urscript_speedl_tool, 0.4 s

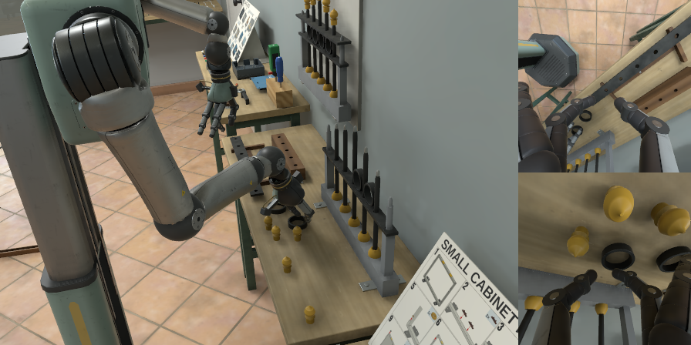R 56 791 1184, 32 91 27, -66 1 75, 21, tips 0 -20 145, 23 103 129, 0 19 146, -23 103 129. L -155 618 1473, 0 100 1, 55 0 83, 27, tips 0 24 145, 23 -102 129, 0 -22 147, -23 -102 129. Base. Camera 1618, -4 48 88, 100 8 0

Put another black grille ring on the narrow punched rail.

speedl(in_tool([0.022, -0.004, 0.053, 0.00, 0.00, 0.00]), a=5) # right
rq_move(243) # right
set_thumb([0.000, 0.011, 0.000]) # right
set_index([0.000, 0.000, 0.000]) # right
set_middle([0.000, -0.011, 0.000]) # right
set_ring([0.000, 0.000, 0.000]) # right
speedl(in_tool([0.000, 0.000, 0.000, 0.00, 0.00, 0.00]), a=5) # left
rq_move(199) # left
set_thumb([0.000, 0.000, 0.000]) # left
set_index([0.000, 0.000, 0.000]) # left
set_middle([0.000, 0.000, 0.000]) # left
set_ring([0.000, 0.000, 0.000]) # left
set_base([0.000, 0.000, 0.000])
